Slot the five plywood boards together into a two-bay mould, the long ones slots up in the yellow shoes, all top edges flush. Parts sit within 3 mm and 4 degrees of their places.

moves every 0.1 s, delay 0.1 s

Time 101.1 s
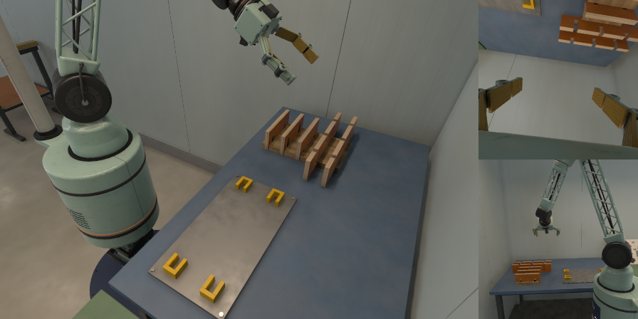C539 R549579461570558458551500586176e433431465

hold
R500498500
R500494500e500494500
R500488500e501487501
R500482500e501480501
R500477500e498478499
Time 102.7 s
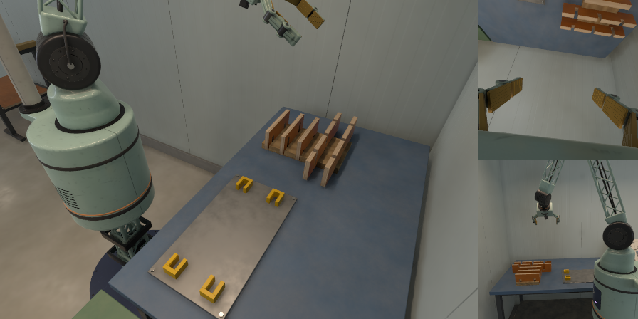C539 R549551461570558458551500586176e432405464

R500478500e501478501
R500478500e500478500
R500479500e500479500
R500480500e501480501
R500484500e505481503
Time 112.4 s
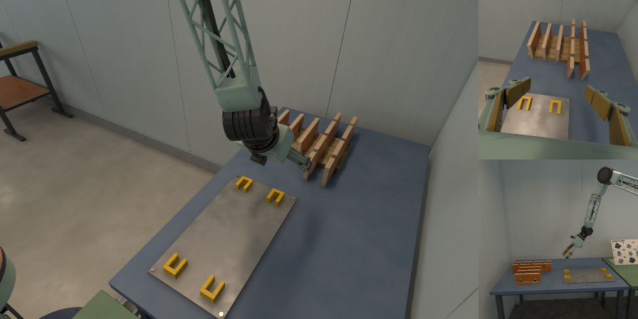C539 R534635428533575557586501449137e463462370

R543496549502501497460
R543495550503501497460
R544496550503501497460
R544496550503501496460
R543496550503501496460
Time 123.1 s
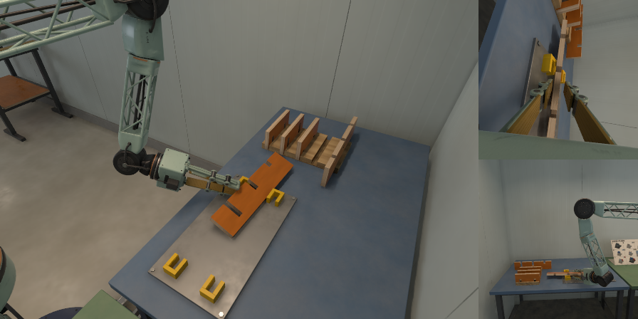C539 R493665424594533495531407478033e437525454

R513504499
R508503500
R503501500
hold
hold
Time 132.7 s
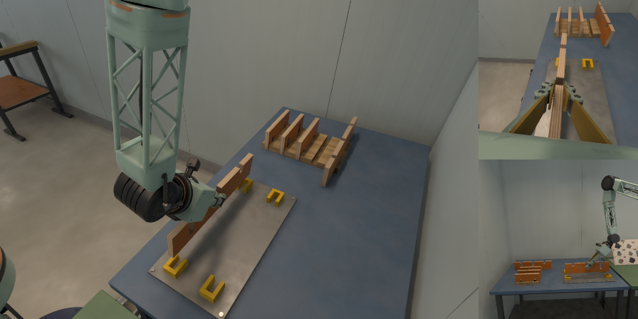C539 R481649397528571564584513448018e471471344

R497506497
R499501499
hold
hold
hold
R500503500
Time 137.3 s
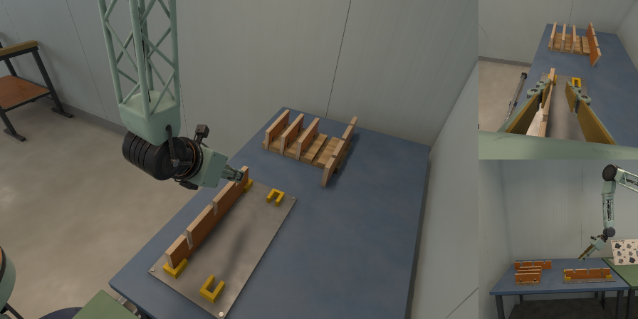C539 R496632408537570561586500448042e461455354

R555499536
R555499536
R556500536501501498500
R555500536
R555500535
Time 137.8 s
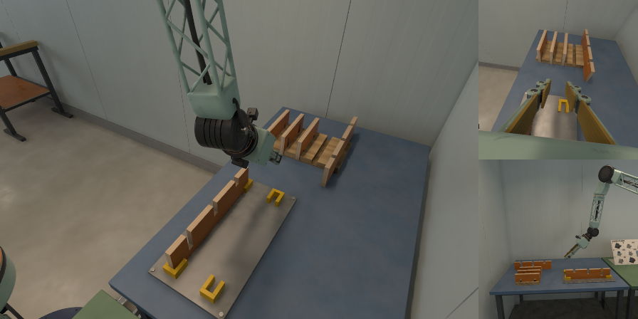C539 R524632427536570562586501449042e462459366

R555499536
R555500536
R555500536
R555500537
R555500536
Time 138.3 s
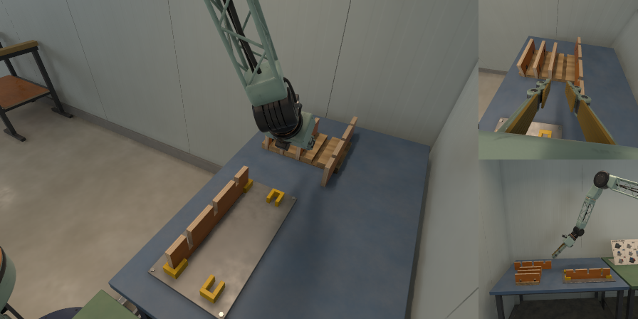C539 R552632445535570562586501450042e465469376

R555500536
R555500537
R556500537
R556501537
R552508536
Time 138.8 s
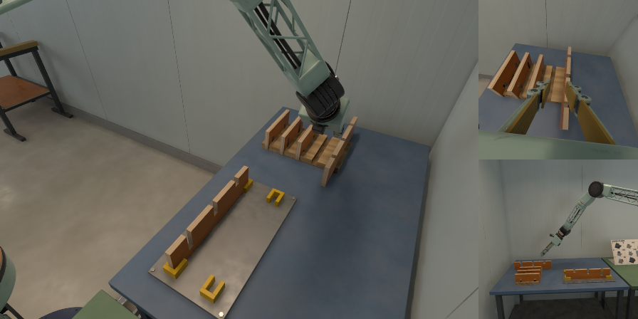C539 R580632463535571562586501450042e470486384

R546521535
R537535530
R525546523
R514548517
R508547513
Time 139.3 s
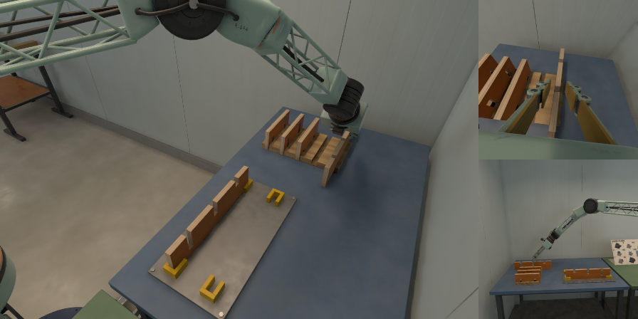C539 R598646477535571561586501449042e476517392

R505541510
R503535506
R502527502502501498500
R501517500
R500508500
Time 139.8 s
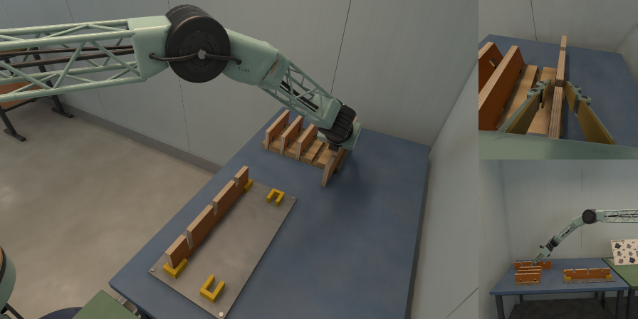C539 R600663481537569562586500449042e477538394

hold
hold
hold
hold
R500501500500500500467
hold
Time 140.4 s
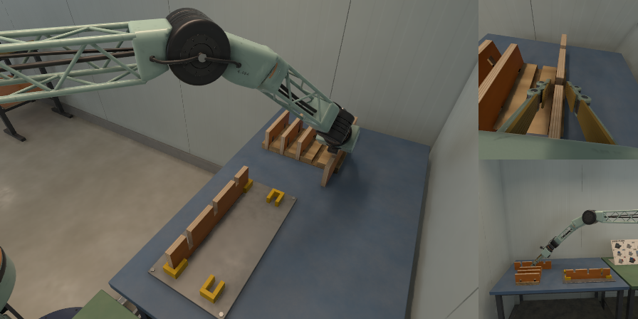C539 R600664481538568562586500448042e477540394

hold
hold
hold
hold
hold
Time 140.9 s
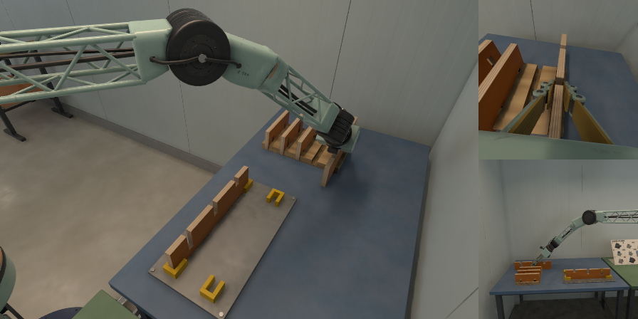C539 R600664481538568563586500448018e477540394

hold
R500497499
R500492499
R500481499
R499468498
R495456493
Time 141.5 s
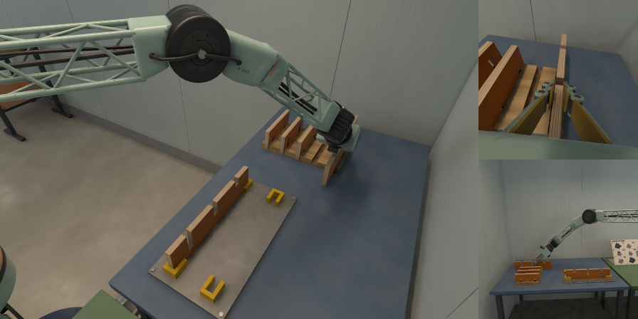C539 R600662481538568563586500448018e477537394

R489451485
R486452480
R486459479
R488470483
R492480489
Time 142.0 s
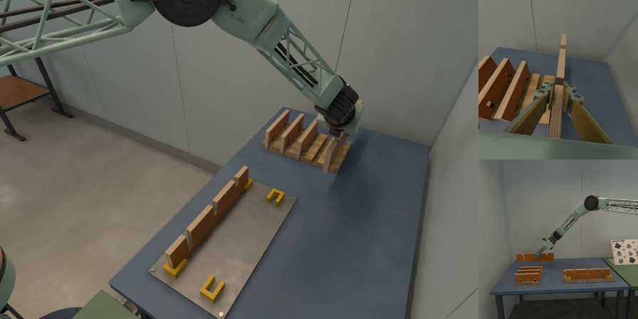C539 R596640473539567562585499447018e475510390

R496488494
R498496497
hold
hold
hold
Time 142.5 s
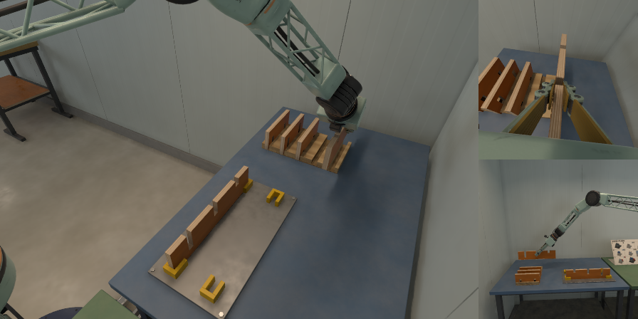C539 R594635470538568562586500448018e475503388

R495498496
R490498490500502500500
R482497482500506500500
R476498477499509501500
R476499478499511502500
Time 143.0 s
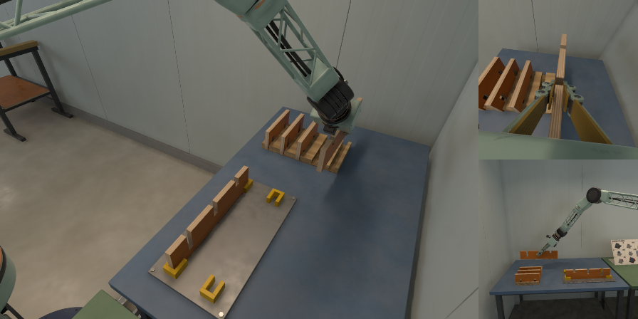C539 R589634465542567561582500443018e473497387

R479500482499512503500
R483501487499512503500
R486500489499512502500
R487499489499512502500
R488499490499512501500
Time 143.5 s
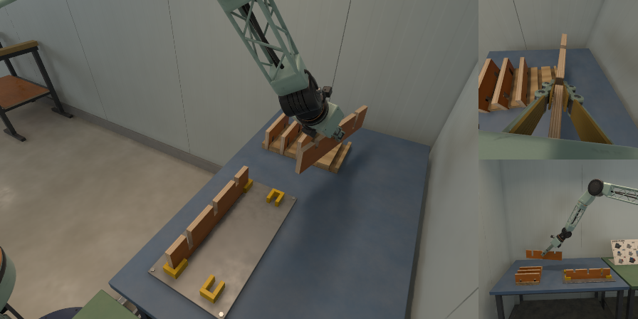C539 R581634456553568550567502426018e468484389

R489499491499513501500
R489500492499513501500
R490500492500513501500
R491498492500513501500
R491498491499514501500
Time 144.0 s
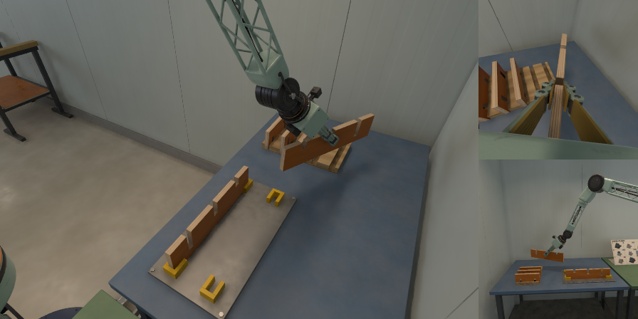C539 R575634451562569537549503413018e463478394

R490499491499514501500
R489499491500515500500
R489499490500516500500
R489499489499517500500
R488498489499518500500
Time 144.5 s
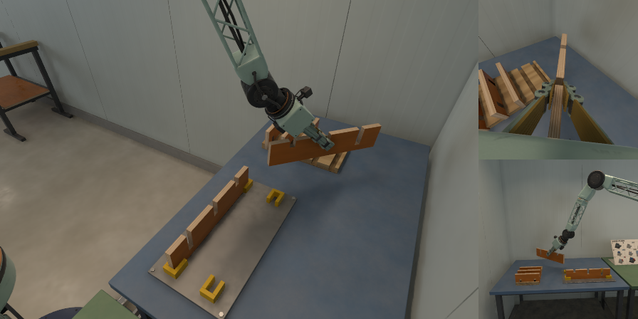C539 R570634446569569521525504403018e458474401

R487498487500519500500
R486498487500520500500
R485499486500522500500
R484499486499523500500
R483499484499524500500
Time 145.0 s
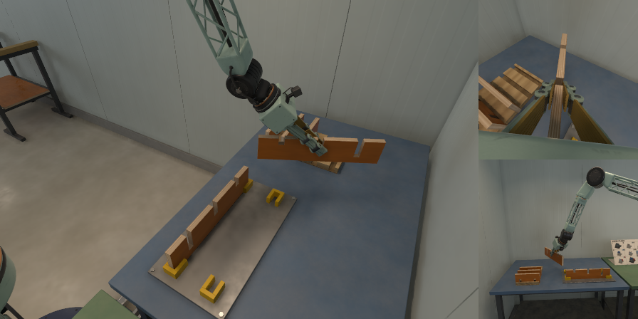C539 R563634438572570497491506401018e452472410

R482499483500526500500
R481498482500528500500
R479498481500529500500
R478499480500531499500
R478499479500531499500
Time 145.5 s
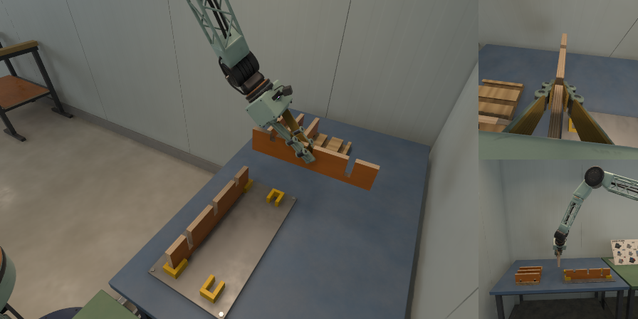C539 R552633428562571466446507416018e447474420

R479499480500531499500
R479499480500530499500
R479498480500530498500
R478498479500530498500
R479499479500530499500
